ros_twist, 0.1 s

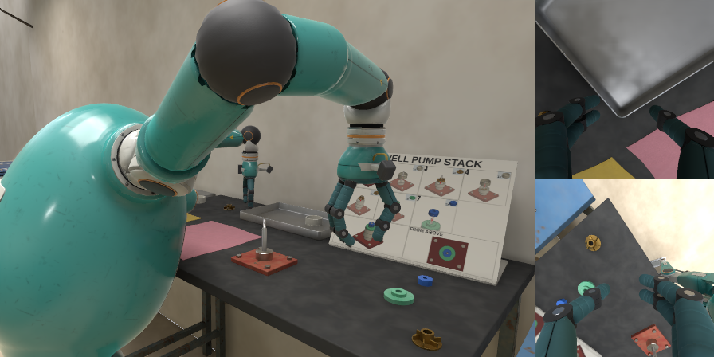R 330 -422 171, 1 0 -100, -95 30 -1, 39, tips 0 -29 145, 12 27 146, -12 27 146. L 513 310 66, 0 1 -100, -41 -91 0, 68, tips 0 43 145, 12 -42 146, -12 -42 147. Base. Camera -121 -859 356, 51 84 -15, 86 -52 1

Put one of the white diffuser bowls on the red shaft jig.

right_twist: {linear: {x: 0.000, y: 0.000, z: 0.000}, angular: {x: 0.00, y: 0.00, z: 0.00}}
right_gripper: {position: 0.040}
right_thumb: {thumb_x: 0.000, thumb_y: 0.000, thumb_z: 0.000}
right_index: {index_x: 0.000, index_y: 0.000, index_z: 0.000}
right_middle: {middle_x: 0.000, middle_y: 0.000, middle_z: 0.000}
left_twist: {linear: {x: 0.014, y: 0.011, z: 0.000}, angular: {x: 0.00, y: 0.01, z: -0.35}}
left_gripper: {position: 0.068}
left_thumb: {thumb_x: 0.000, thumb_y: 0.000, thumb_z: 0.000}
left_index: {index_x: 0.000, index_y: 0.000, index_z: 0.000}
left_middle: {middle_x: 0.000, middle_y: 0.000, middle_z: 0.000}
cmd_vel: {linear: {x: 0.000, y: 0.000}, angular: {z: 0.00}}
